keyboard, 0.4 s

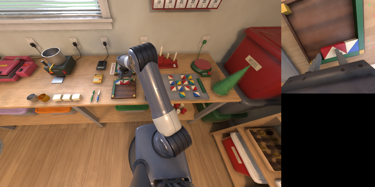R -126 649 552, 0 100 1, -100 0 -3, 48. Base. Camera 687, 0 84 54, 100 0 0

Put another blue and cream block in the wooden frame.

> d6 r13
